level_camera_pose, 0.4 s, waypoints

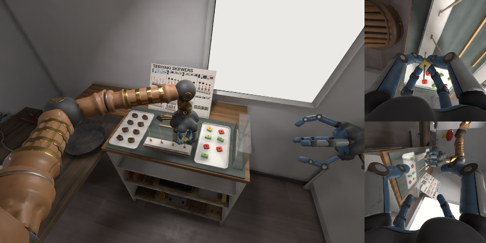R 450 498 392, -92 33 23, -5 -67 74, 112, tips 0 -66 179, 66 0 179, 0 66 178, -66 0 178. L 9 641 524, 0 100 0, -75 0 66, 23, tips 0 20 178, 20 0 178, -1 -23 178, -20 0 178. Base. Head 7 45. Camera 758, 0 71 71, 100 0 0
R613624348408533523495433574112t500500500i500500500m500500500r500500500 L502660381500600500425500566023t500500500i500500500m500500500r500500500 B500500500 E500500

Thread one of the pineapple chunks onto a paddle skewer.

R613625348408533523494433574111i501500500m500501501r499500501 L502670381500600500425500566009t500491495i492499496m500513494r507500497
